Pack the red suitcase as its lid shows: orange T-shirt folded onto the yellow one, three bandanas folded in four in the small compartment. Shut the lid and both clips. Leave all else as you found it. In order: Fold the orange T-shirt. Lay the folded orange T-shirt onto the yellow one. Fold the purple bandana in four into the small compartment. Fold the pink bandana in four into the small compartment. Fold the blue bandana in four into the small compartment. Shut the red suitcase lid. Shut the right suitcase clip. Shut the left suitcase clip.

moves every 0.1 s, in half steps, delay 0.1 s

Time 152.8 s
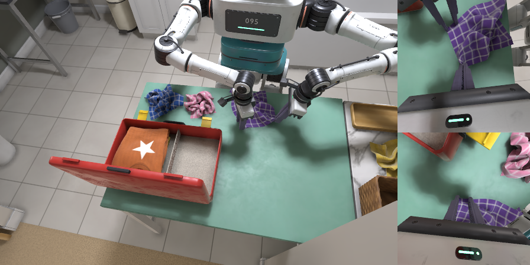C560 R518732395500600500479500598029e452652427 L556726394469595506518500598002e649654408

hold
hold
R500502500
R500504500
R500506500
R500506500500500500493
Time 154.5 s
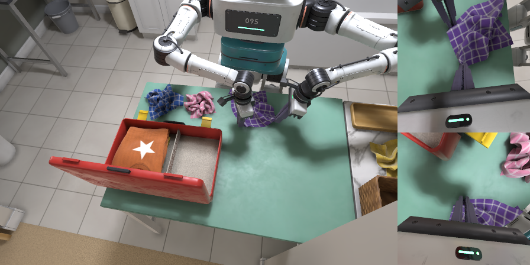C560 R518733396500600500479500598007e451652427 L556726394469595506518500598002e649654408

hold
R498504502
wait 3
R496488492500502500500 L505490488498500498500
R493472482498506498500 L510478475496500496500
R492458474498510498500 L514472469496498494500
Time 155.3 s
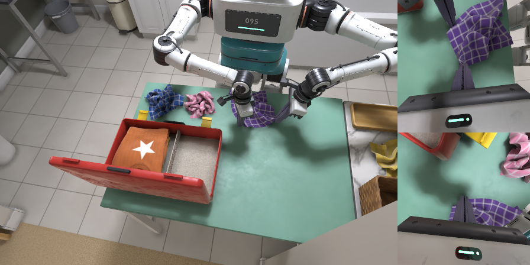C560 R518732395501600500479500598002e450652427 L556725393470595505518500598002e649654408

R492452474498510498500 L516470467496498494500
R494448470496510496500 L516466463494500494500
R494446468496512496500 L515462459492500495500
R494444466496512496500 L513460457492498495500
R496444464494512498500 L513456455494498496500e496478498
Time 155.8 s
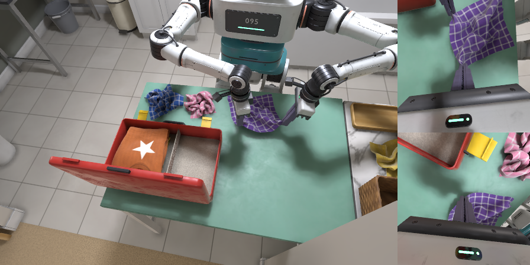C560 R516719388504600497489504599002e449646428 L560716384474597500518505598002e649651408

R500444462494512498500 L513452453494498496500
R500446462494510496500 L513448453494498494500
R501446460492510497500 L513448451492498495500
R502446462492510499500 L511446451492500495500
R503446460492510499500 L511446451492500497500
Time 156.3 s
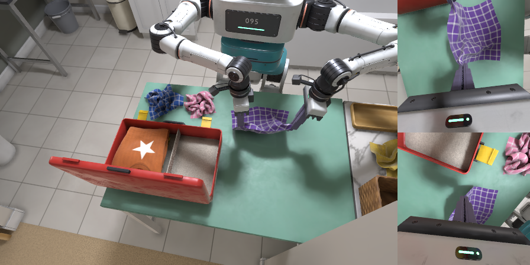C560 R516703377506599491500510600002e451640428 L564703371478597494516510598002e647645407

R501448458490510497500 L507448451492500499500
R499450458490510497500 L505450450492500499500
R500450460492510497500 L501450452492500499500
R498452460492508499500 L501452454490502501500e486478495
R498456460490508499500 L499456456490502503500e488478497
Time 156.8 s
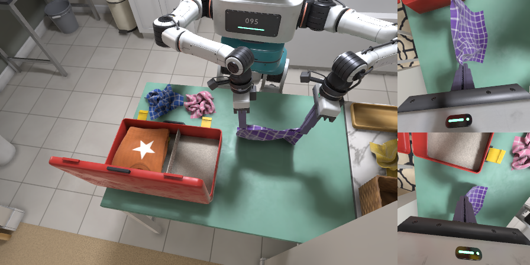C560 R516689366507598483509517598002e456634428 L566689358480597487517516597002e642641404

R496460460490508497500 L497460458492502502500
R496462462492508497500 L496462460492502500500
R496466464494506496500 L496466462492500500500
R496470470494504498500 L496472468492500500500
R497484482 L499484482
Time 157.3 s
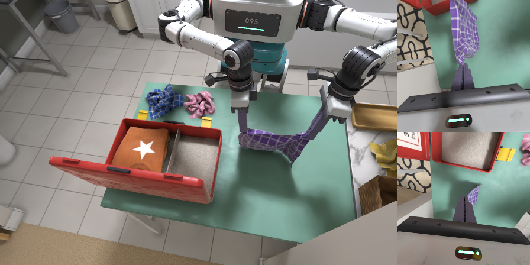C560 R515678356508597475516523596002e461630428 L565678347479596481518523595002e638636402

R500494494496502500500 L500494494
hold
hold
hold
hold
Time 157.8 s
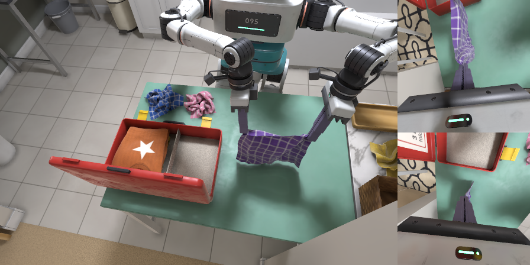C560 R515676354508596472518526595002e462629428 L565675344479595478518526595002e636635401

L500500500500500502500
hold
hold
hold
hold
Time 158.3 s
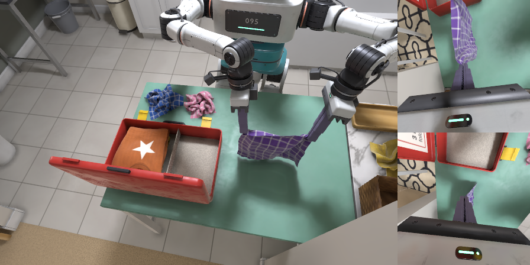C560 R515676354508596472518526595002e462629428 L565675344478595479518526595002e637635402

hold
hold
hold
hold
hold
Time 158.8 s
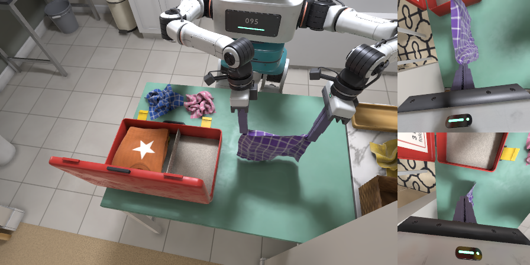C560 R515676354508596472518526595002e462629428 L565676344478595479518526595002e637635402

hold
hold
hold
hold
hold
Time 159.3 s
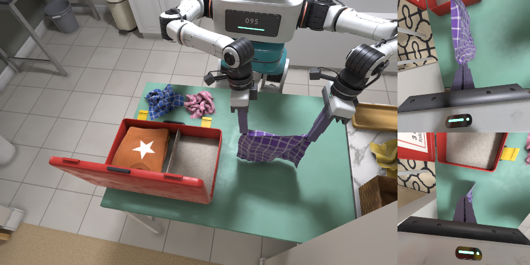C560 R515676354508596472518526595002e462629428 L565675344478595479518526595002e637635402

hold
hold
hold
hold
hold
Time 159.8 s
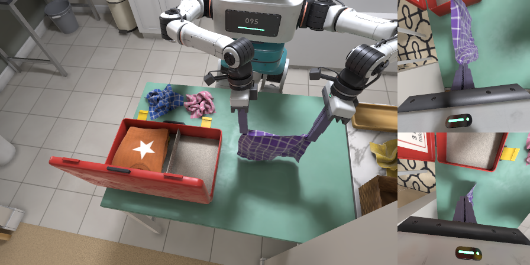C560 R515676354508596472518526595002e462629428 L565675344478595479518526595002e637635401

hold
hold
hold
hold
hold
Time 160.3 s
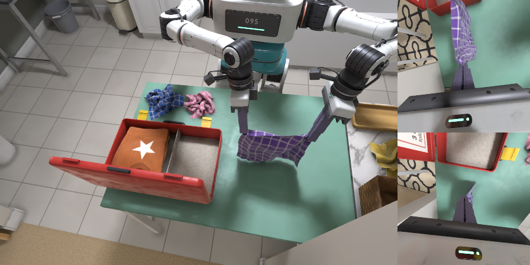C560 R515676354508596472518526595002e462629428 L565675344478595479518526595002e637635401

hold
hold
hold
hold
hold
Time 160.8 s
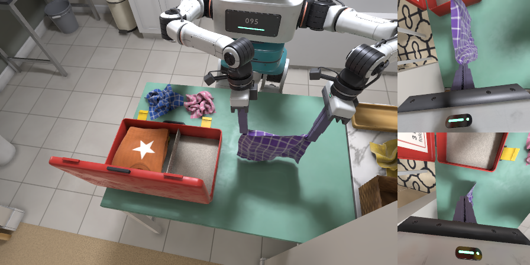C560 R515676354508596472518526595002e462629428 L565675344478595479518526595002e637635401

L502500500
R498498502 L506498502
R498496504500500498500 L508498501
L508496501
R498496502 L510496501
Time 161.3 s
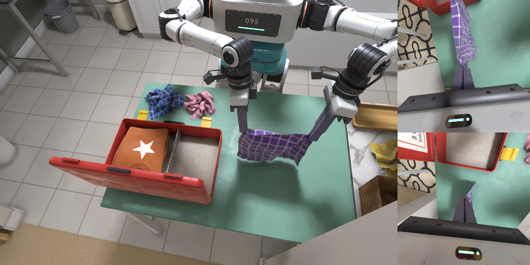C560 R515675354509596472518526595002e462629428 L566675344478595479518526595002e637636402

R498496504 L512496501
L510498501
R500496502 L508498501
R500498502 L506498502
hold
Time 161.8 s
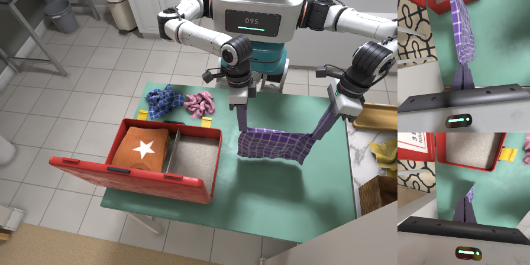C560 R514674355509596472518526595002e461629429 L569674345478595479518526595002e639636403

R498500500
hold
hold
hold
L500500500498500502500
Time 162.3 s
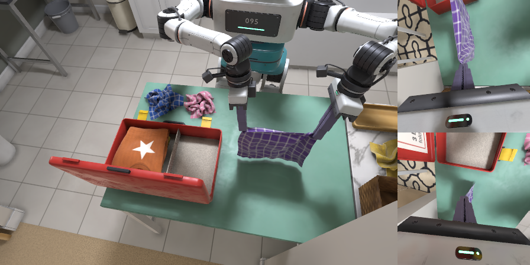C560 R514674355509596472518526595002e461628429 L569674345478595479518526595002e639636403

hold
hold
hold
hold
hold
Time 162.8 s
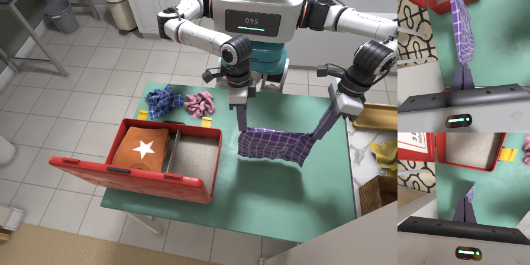C560 R514674355509596472518526595002e461628429 L569674345477595478518527595002e640636403

hold
R500500502
R503502510 L506502508
R505504518 L511506515
R505506522502500500500 L513506519502498500500
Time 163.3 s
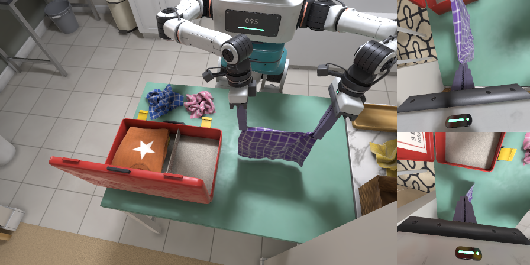C560 R515675357509596472518526595002e460628429 L570675346477595478518527595002e641636404

R503508524 L515508521
R506510526 L513510523502500498500
R506510526502500500500 L514510525
R506512526 L510512525502500500500
R506516528504500500500 L508516528504500500500
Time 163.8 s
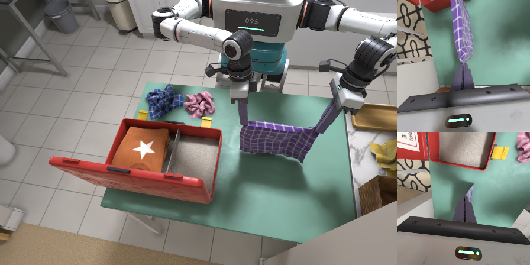C560 R516677363509596474518525595002e456629430 L574677352478595479518525595002e645639407

R506518530504500500500 L506518528
R504520530504500500500 L506518528504500500500
R506522530506500500500 L506522530506500498500e513502511
R506524528506500500500 L506524530506500498500
R506526528506500500500 L506526530506500498500
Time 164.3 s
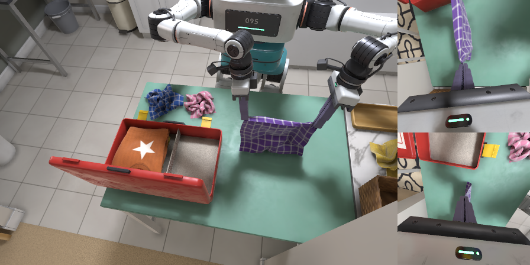C560 R518682371509597477518521596002e453630431 L575683360479596482518521596002e649641410

R506526530506500500500 L506528530506500498500
R506528530506500500500 L506528530506500498500
R506528530506500500500 L506526530506500498500
R506526532506500500500 L506526532506500498500
R506524532506500500500 L506526532506500498500
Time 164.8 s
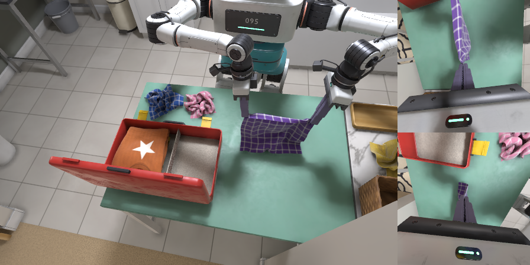C560 R519690379510598482518516597002e450633431 L576690368481597487518516597002e652643413

R506524532506502500500e494502502 L508526530
R506526532506500500500 L506524530504500498500
R506524532506500500500 L506522532506500498500
R506522530506500500500 L506522532506500498500
R506522530506500500500 L506522530506500500500
